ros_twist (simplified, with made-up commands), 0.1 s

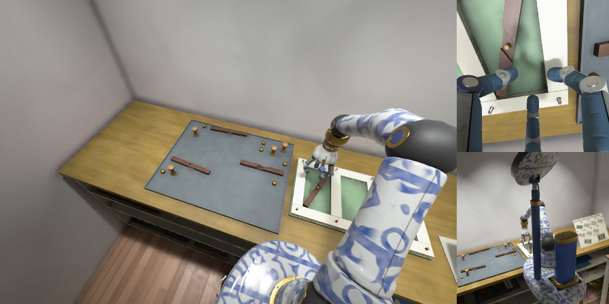R 565 -25 85, -5 2 -100, 64 77 -2, 44, tips 0 -31 147, 26 15 147, -26 15 147. Base. Camera 12 176 773, 60 21 -78, 33 -94 0

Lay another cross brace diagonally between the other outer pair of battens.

twist: {linear: {x: -0.006, y: 0.137, z: 0.022}, angular: {x: 0.00, y: -0.02, z: -0.72}}
gripper: {position: 0.045}
thumb: {thumb_x: 0.000, thumb_y: 0.000, thumb_z: 0.000}
index: {index_x: 0.000, index_y: 0.000, index_z: 0.000}
middle: {middle_x: 0.000, middle_y: 0.000, middle_z: 0.000}
cmd_vel: {linear: {x: 0.000, y: 0.000}, angular: {z: 0.00}}
